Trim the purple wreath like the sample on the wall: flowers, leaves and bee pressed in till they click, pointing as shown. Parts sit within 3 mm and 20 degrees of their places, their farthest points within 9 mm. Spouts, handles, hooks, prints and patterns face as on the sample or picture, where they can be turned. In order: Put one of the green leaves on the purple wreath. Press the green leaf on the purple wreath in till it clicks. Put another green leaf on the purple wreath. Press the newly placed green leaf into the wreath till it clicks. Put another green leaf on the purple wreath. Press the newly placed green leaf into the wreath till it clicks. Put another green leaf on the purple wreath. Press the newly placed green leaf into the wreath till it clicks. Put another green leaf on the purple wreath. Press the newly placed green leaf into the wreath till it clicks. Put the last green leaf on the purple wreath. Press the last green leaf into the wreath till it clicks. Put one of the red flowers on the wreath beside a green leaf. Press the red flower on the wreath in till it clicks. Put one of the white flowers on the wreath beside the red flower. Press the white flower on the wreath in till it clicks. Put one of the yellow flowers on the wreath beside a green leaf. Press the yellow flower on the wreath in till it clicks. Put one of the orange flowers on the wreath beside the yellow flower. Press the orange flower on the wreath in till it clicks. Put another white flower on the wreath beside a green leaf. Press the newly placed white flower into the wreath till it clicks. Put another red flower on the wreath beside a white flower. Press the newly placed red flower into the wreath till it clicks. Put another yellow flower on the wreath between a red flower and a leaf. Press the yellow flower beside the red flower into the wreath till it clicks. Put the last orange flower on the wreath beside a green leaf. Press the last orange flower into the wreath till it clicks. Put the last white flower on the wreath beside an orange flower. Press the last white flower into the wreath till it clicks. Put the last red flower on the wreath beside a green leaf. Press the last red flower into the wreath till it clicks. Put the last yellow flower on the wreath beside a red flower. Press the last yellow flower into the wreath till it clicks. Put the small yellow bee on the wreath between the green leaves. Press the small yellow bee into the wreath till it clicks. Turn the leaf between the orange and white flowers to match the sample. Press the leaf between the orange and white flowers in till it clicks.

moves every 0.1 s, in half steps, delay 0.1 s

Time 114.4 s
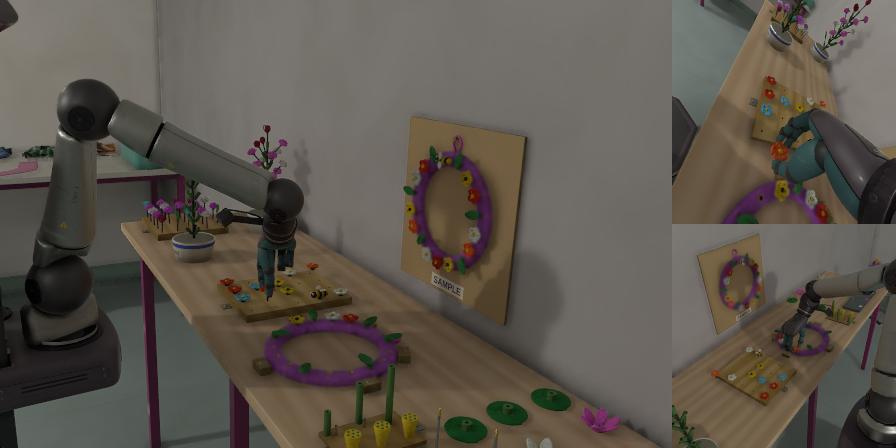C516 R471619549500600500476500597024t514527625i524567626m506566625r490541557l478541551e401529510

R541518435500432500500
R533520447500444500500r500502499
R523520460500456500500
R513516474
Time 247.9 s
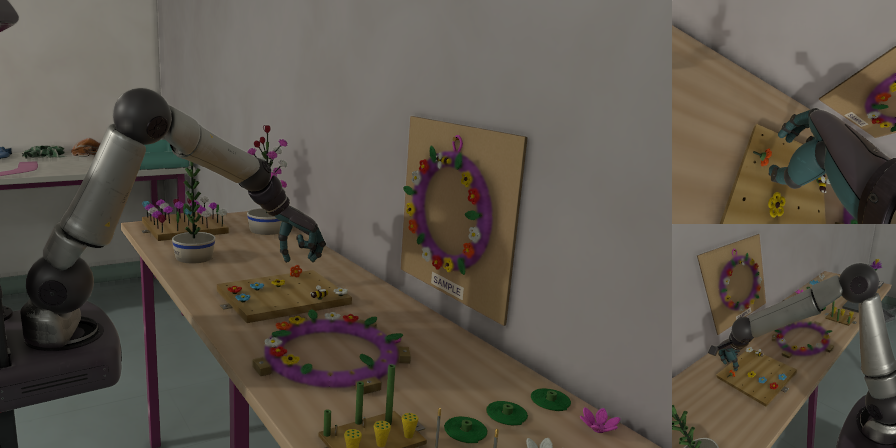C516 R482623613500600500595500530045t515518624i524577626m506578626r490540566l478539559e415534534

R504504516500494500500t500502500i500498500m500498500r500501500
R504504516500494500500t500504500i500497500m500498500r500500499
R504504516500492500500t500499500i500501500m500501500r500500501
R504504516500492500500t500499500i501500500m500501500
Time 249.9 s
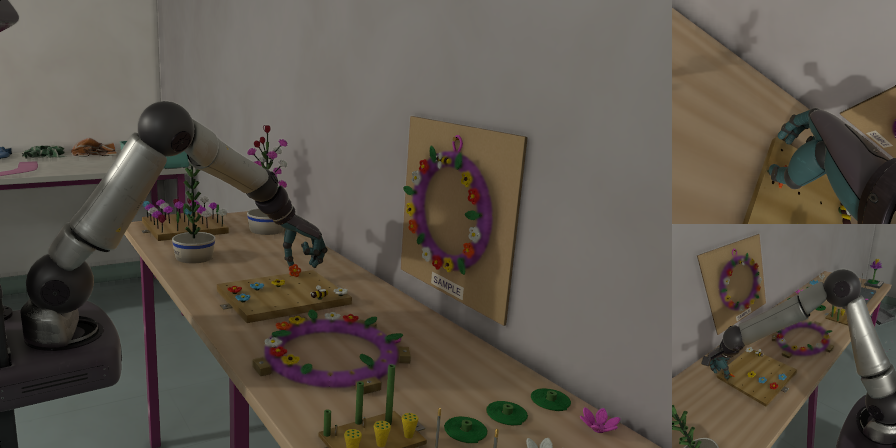C516 R484630624500600500591500541041t515518624i524575625m506575625r490540566l478539559e424539539

R515446462
R517458460
R511476472
hold
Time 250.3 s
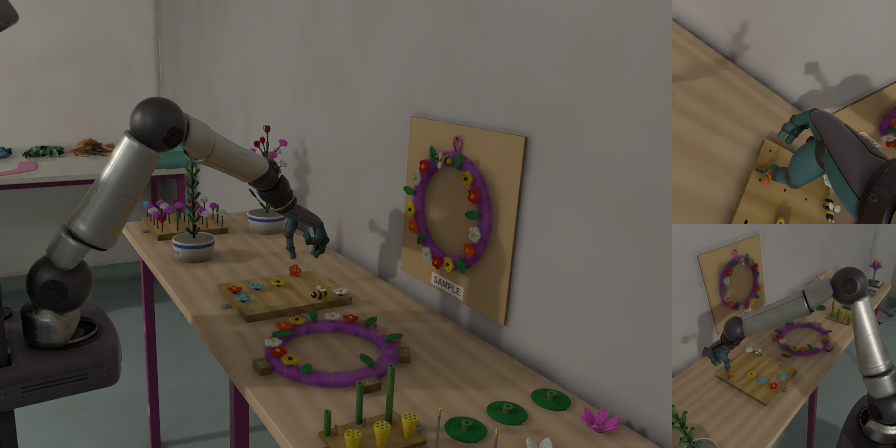C516 R485623620500600500591500541041t515518624i524575625m506575625r490540566l478539559e421537535

hold
hold
hold
R498498496506500502500
R498496492514500504500
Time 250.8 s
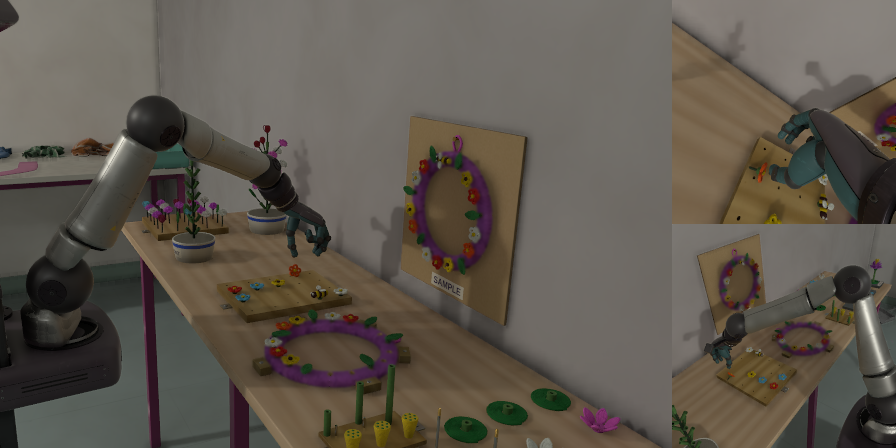C516 R486622619500600500591500541041t515518624i524575625m506575625r490540566l478539559e420537534

R496494486526498509500
R494494482536498513500e503502440
R492494478542496517500
R494496476546498517500
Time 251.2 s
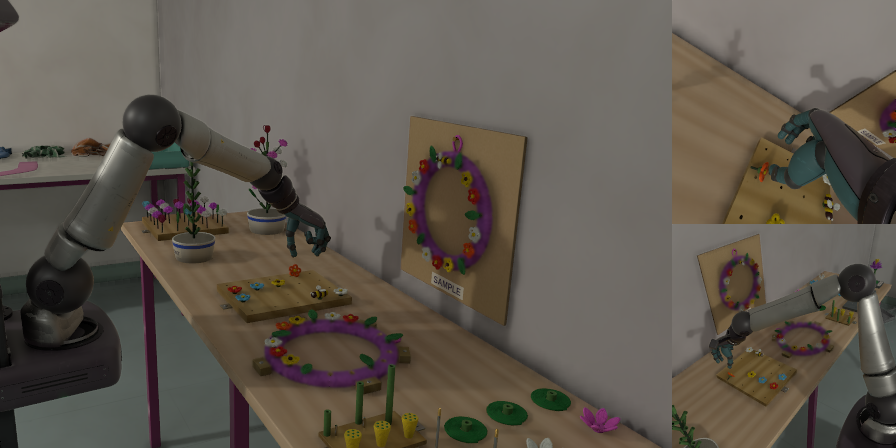C516 R486621618497600508591499542041t515518624i524575625m506575625r490540566l478539559e420536529

R494500476548496519500
R492502478550496519500
R492506478550496519500
R494508478550496519500
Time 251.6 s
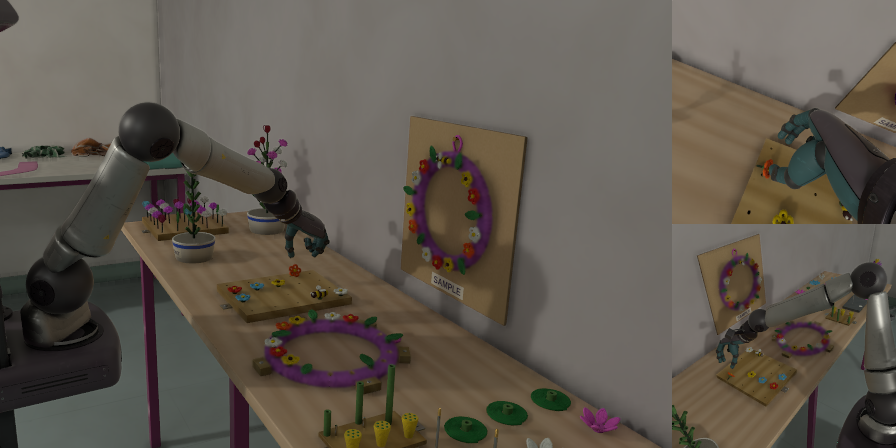C516 R484621616486593534590498543041t515518624i524575625m506575625r490540566l478539559e423539516

R494512476550496519500
R494514478550494519500
R492518478548494519500
R492518480544494517500
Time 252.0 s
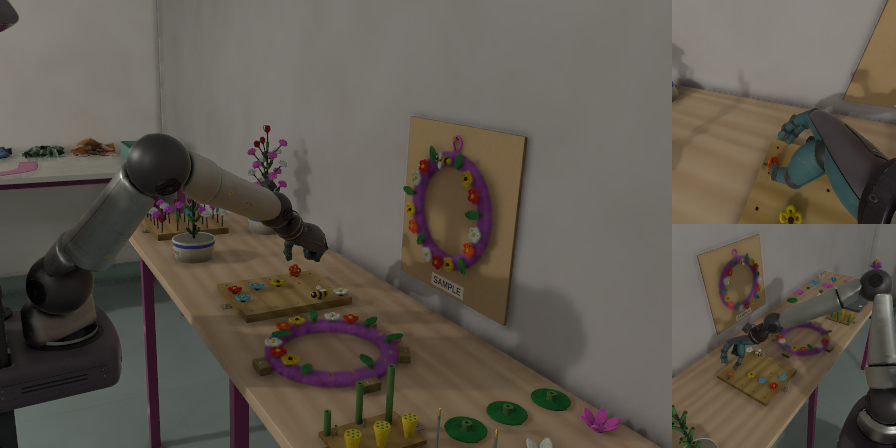C516 R483622614477581554590495544041t515518624i524575625m506575625r490540566l478539559e432551498

R494518484538496515500
R494514488530496513500
R496508492520498508500
hold
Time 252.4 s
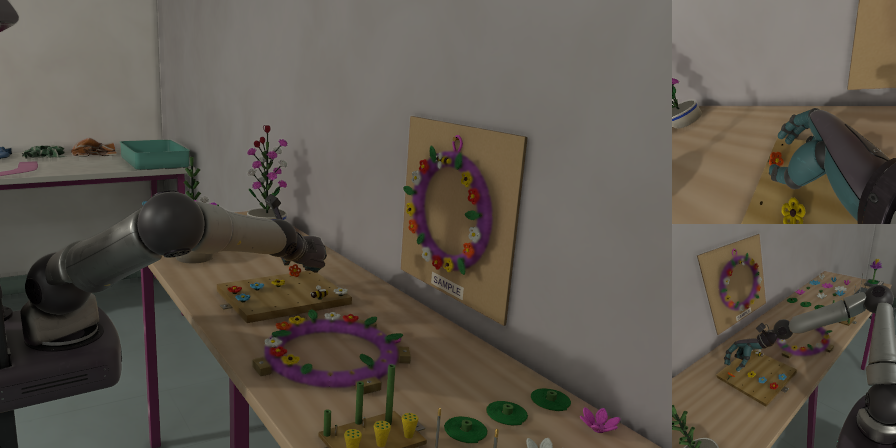C516 R482625611469564570589493545041t515518624i524575625m506575625r490540566l478539559e439571483

hold
hold
hold
hold
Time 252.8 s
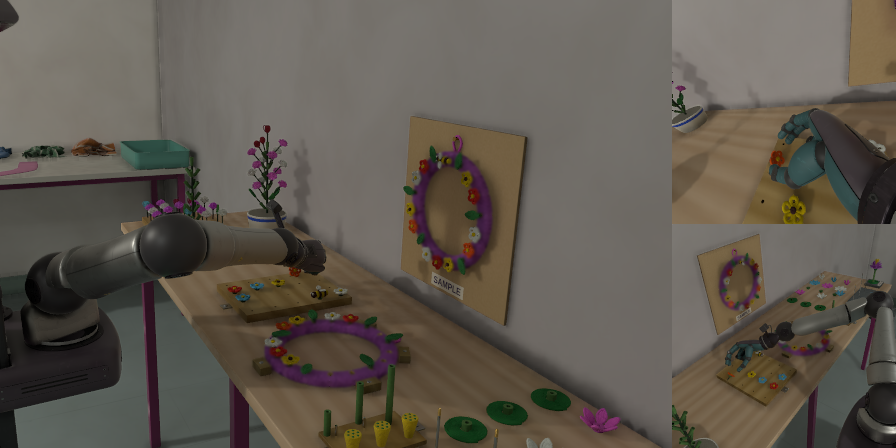C516 R481625611467559574589493546041t515518624i524575625m506575625r490540566l478539559e440576481

hold
hold
R498500502
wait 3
R498498500
hold
hold
R496514508496504506500
R494528516494506512500
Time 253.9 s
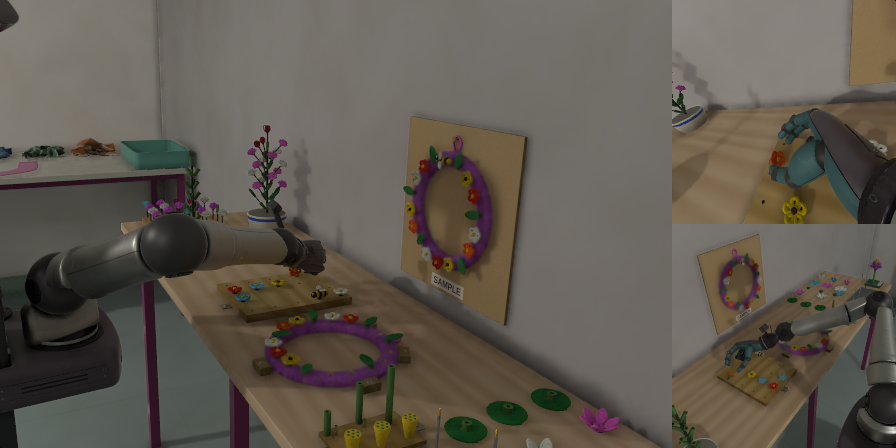C516 R481625611467559574589493546041t515518624i524575625m506575625r490540566l478539559e440576481

R492534518494506514500
R492530516
R492524512498502504500
R492522510
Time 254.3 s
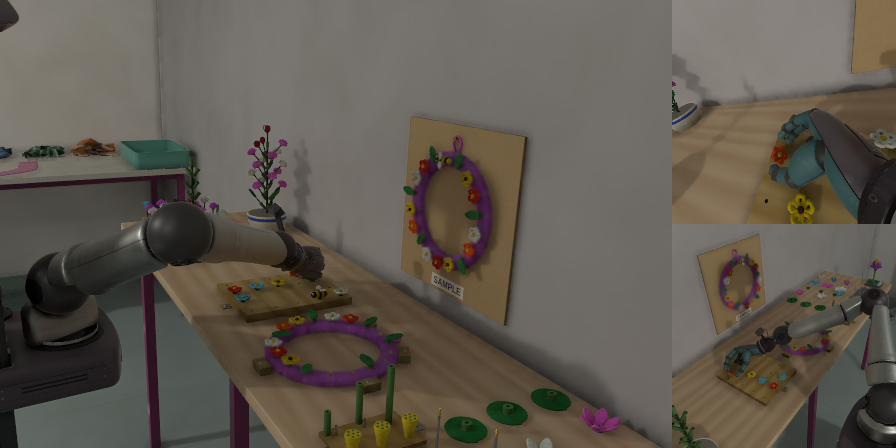C516 R480630614465558573590500543041t515518624i524575625m506575625r490540566l478539559e442573485

hold
hold
hold
Rt500505500i500496500m500495500
hold
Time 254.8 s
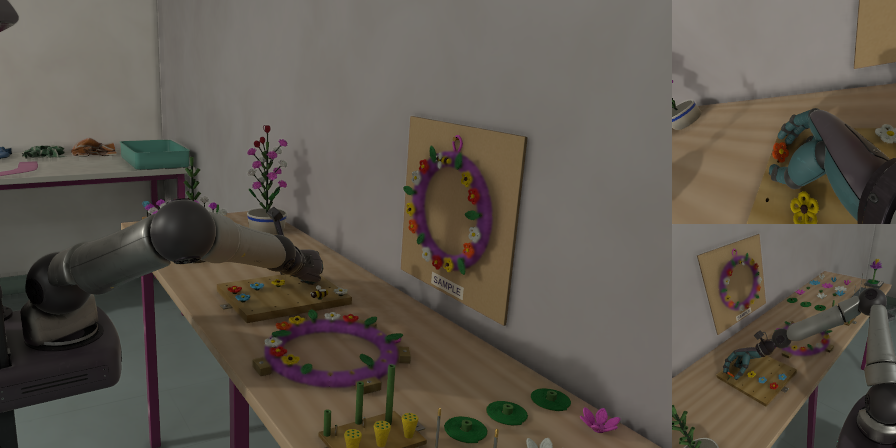C516 R480633615465559573590500543041t515518624i524575625m506575625r490540566l479539559e442573487

Ri500496500m500495500
Rt500504500i500496500m500495500
Rt500504500i500496500m500495500
Rt500504500i500496500m500495500
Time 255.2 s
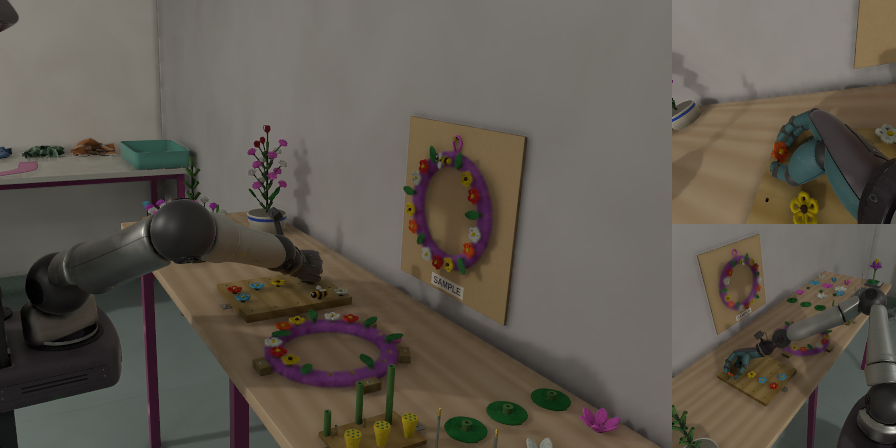C516 R480633615465559573590500543031t515523624i524570625m506569625r490540566l479539559e442572487

Rt500499500i500496500m500499500
Ri500495500
Rt500504499i500499500m500498499r500500499
Rt500510498i499499499m500496499r500500497l500501498
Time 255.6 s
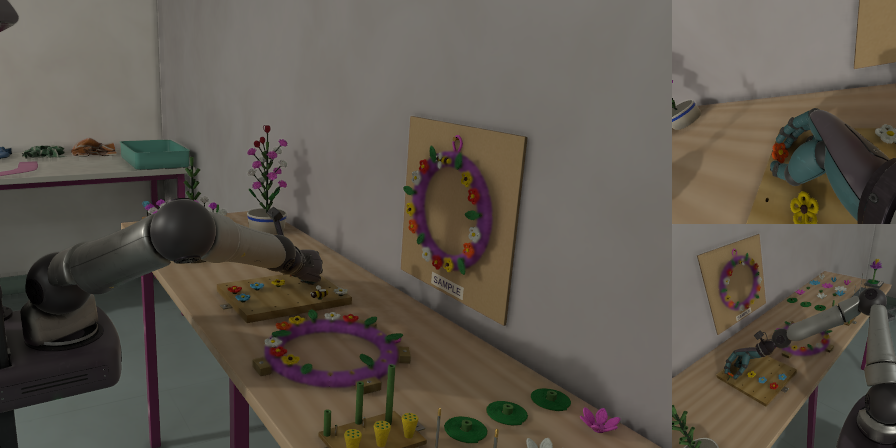C516 R480633615465559573590500543028t515524625i524567625m507567626r490540566l479539559e442572487

Rl501500497
Ri499498499r500500497l501501497
Rr500500497l501501498
Rm499496499r500500497l500500498
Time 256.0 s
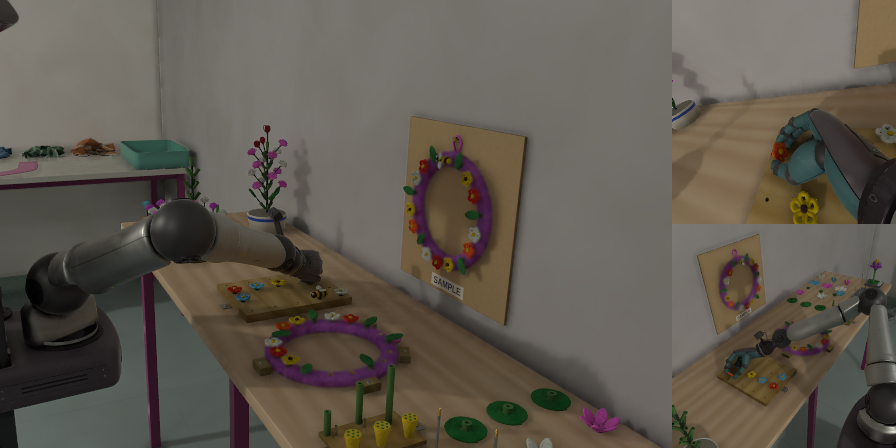C516 R480633615465559573590500543026t515526624i523567625m507567625r490540563l479540556e442572487

Rr500500497l500500498
hold
Rr500501498l500501498
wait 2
Ri500497500r500501498
hold
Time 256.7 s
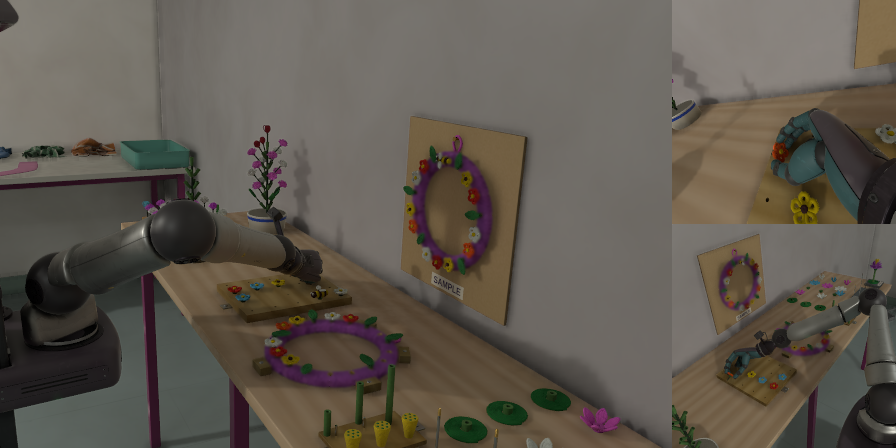C516 R480633615465559573590500543026t515526624i523567625m506567625r490541559l479541553e443573487

hold
hold
hold
R500494498
R502488494
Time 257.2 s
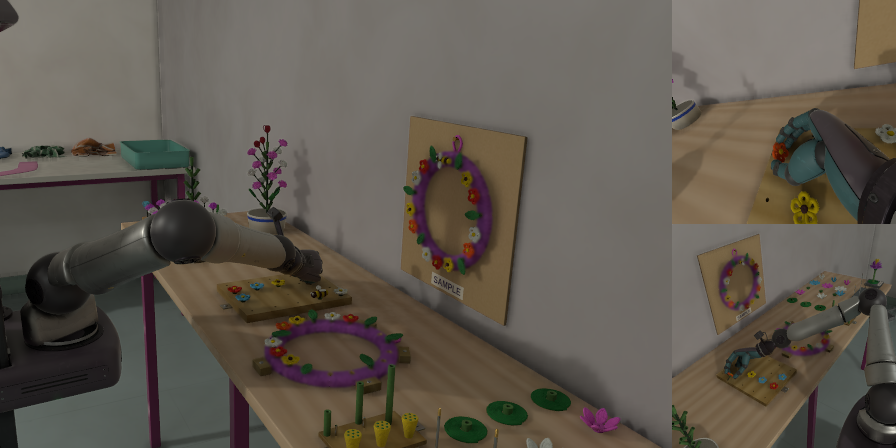C516 R480633615465559573590500543026t515526624i524567626m506567625r490542557l479541553e443573487

R502482492
R502476490t500505499i500498499m500497499
R502464494r499500501l500500501
R502454494
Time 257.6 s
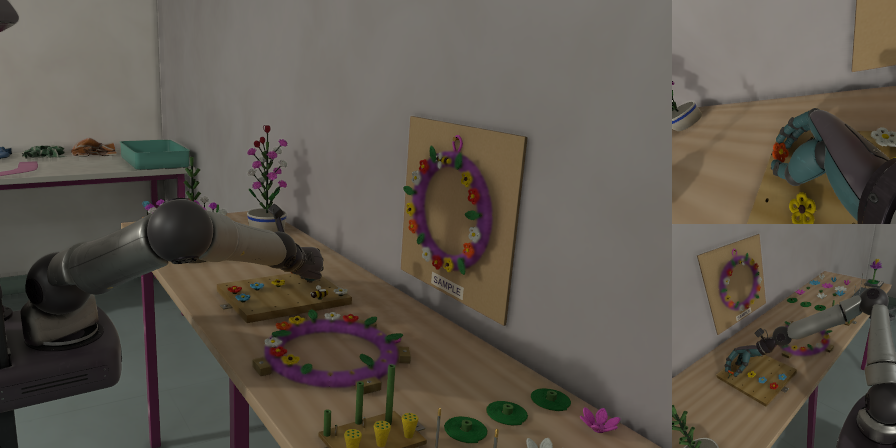C516 R480630614465559573590500543026t515526624i524567625m506567625r490542557l479541553e442572486

R508456486496504500500r500500502e478470496
R517464470490510502500e468454497
R529470447482520504500e450430503
R539470429476526506500e436412509
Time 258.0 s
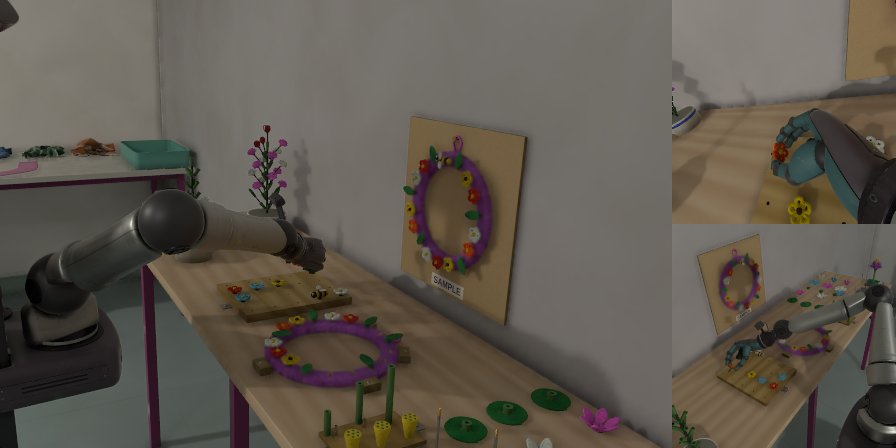C516 R482624611467561572591502540026t515526624i524567625m506567625r490542559l478541554e438568485

R546468413472532507500
R550468401470536509500
R548470395470538509500
R544472393470540509500
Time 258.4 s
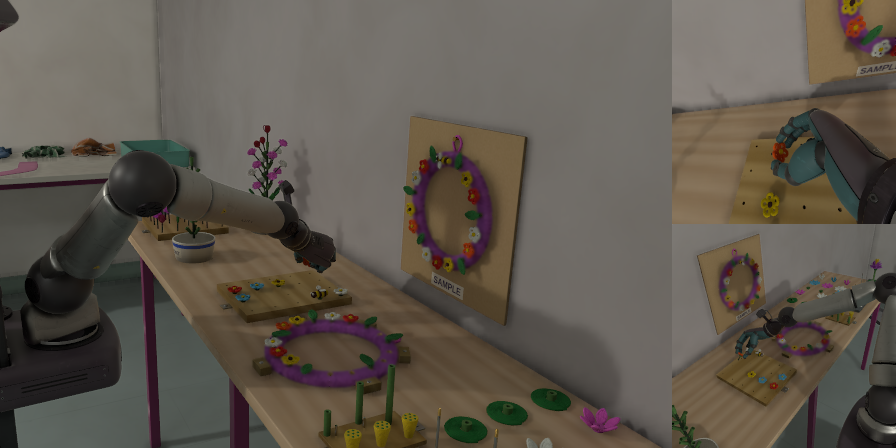C516 R490620597476570568597510523026t515526624i524567625m506567625r490542559l478541554e428554487

R540476391470540509500
R538478389472540509500
R534482387472540507500e433446539
R530486385472540507500e441454539
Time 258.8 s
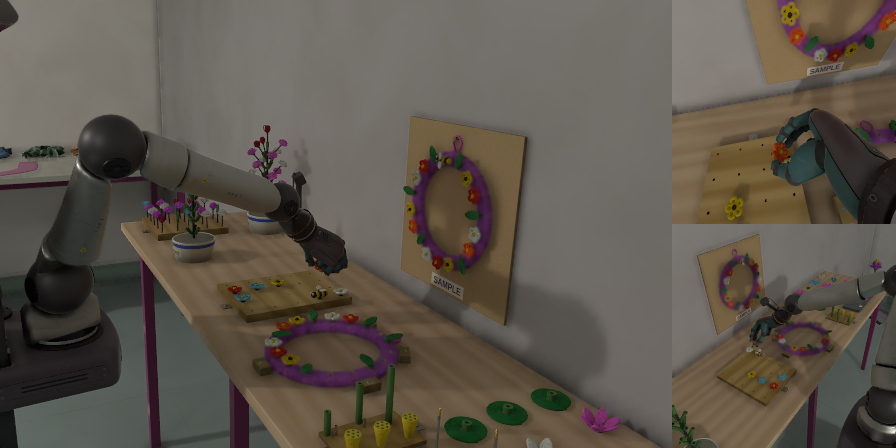C516 R496617582485578561599517503026t515526624i524567625m506567625r490542559l478541554e415541493

R524488382472542507500e445460541
R522490380472542507500e453464543
R518494380474542507500
R514498380474542507500t501506499i499497499
